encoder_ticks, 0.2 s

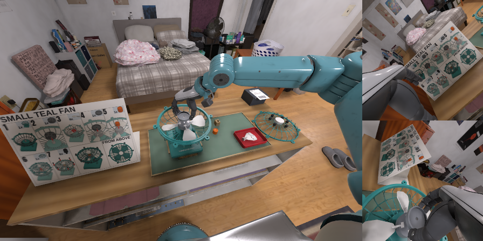R joints 109 47 -99 112 82 -51 24, 509 -122 211, -1 0 -100, 71 71 -1, 48, tips 16 16 124, 24 79 125, 6 78 126. L joints -5 64 69 138 89 -111 24, 300 427 317, 0 0 -100, -100 0 0, 96, tips 15 12 123, 21 -106 124, 4 -106 125. Torso joints 273. Base. Head -14 46. Camera 160 -20 549, 68 -17 -72, -25 -97 0
3284,2585,919,3317,2976,1463,2319,48,16,16,124,24,79,125,6,78,126,1986,2772,2828,3615,3063,781,2325,96,15,12,123,21,-106,124,4,-106,125,273,0,0,2048,1885,2569

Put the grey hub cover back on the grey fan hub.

3263,2579,913,3314,2948,1479,2329,33,16,25,123,23,75,125,6,71,124,1986,2771,2828,3615,3063,781,2325,96,15,12,123,21,-106,124,4,-106,125,273,0,0,2048,1885,2569
